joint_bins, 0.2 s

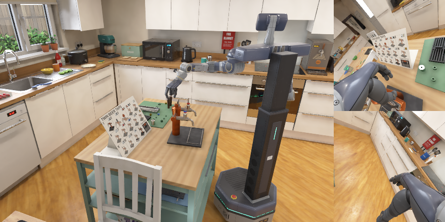R joints 95 24 -43 122 46 -105 -24, 330 -405 256, 0 0 -100, 100 0 0, 96, tips 15 -12 123, 21 106 124, 4 106 125, -13 107 122, -28 104 102. L joints 4 76 85 104 -74 -61 -8, 259 604 273, -1 0 -100, 18 -98 -1, 37, tips 15 -21 124, 24 -72 125, 7 -73 125, -10 -40 66, -21 -40 59. Torso joints 688. Base. Camera -1194 1184 877, 85 -32 -42, -35 -94 0

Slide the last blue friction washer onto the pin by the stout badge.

128 128 128 128 128 128 128 255 128 128 128 128 128 128 128 128 128 128 128 128 128 128 128 122 119 136 108 135 139 137 98 128 128 128 128 128 128 128 128 128 128 128 128 128 128 128 128 128 128 128
